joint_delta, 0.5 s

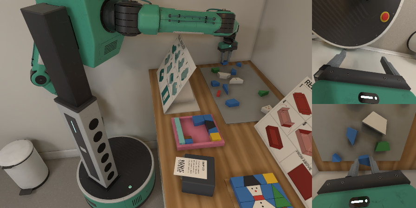R joints 78 47 -101 58 -87 69 143, 693 -483 932, 0 0 -100, -74 67 0, 32. L joints -27 15 -26 67 1 -37 69, 85 241 467, -1 0 -100, -64 76 0, 110. Torso joints 780. Base. Camera -564 -813 1593, 63 45 -63, 55 -83 -5

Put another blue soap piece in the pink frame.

R511626492663468497554494 B500500500
